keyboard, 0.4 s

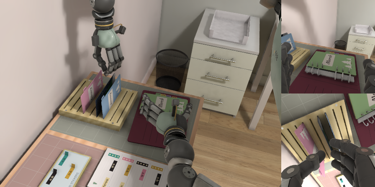R -83 594 855, 7 99 -15, 82 -14 -56, 9, tips 0 -14 145, 23 12 146, 0 12 147, -23 12 147. L 121 637 722, -5 15 99, 100 8 4, 126, tips 0 76 145, 23 -74 147, 0 -74 147, -23 -74 147. Base. Camera 747, 4 63 77, 100 -6 0

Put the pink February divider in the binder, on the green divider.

R> a41 f13 s12 i6 q13 j3
